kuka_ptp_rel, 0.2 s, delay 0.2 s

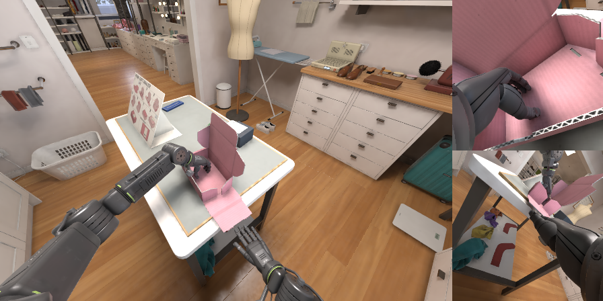R joints -21 37 -41 126 -24 -36 43, 311 -77 757, 30 16 -94, 83 44 34, 24, tips 47 87 62, 22 122 80, 4 125 90, -15 119 85, -33 102 74. L joints 49 26 -53 72 61 -57 -17, 609 106 824, -1 1 -100, -68 74 2, 41, tips 13 -12 105, 17 -64 105, 4 -67 105, -11 -67 102, -23 -68 92. Torso joints 727. Base. Head 0 43. Camera 133 0 1403, 74 0 -68, 0 -100 0

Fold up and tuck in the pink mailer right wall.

R: PTP_REL {A1 4.14, A2 -0.58, A3 -1.65, A4 2.36, A5 5.22, A6 -7.01, A7 -2.98}
L: GRIP(42.9)
L: SET_index({index_x -0.4, index_y -1.8, index_z -0.4})
